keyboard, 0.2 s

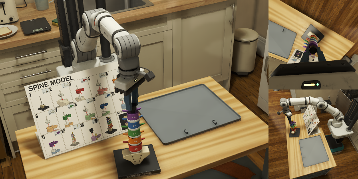R -53 768 1095, 0 100 1, -58 1 -81, 26. Base. Camera 1893, -3 54 84, 100 6 0

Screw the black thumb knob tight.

> e7 x25
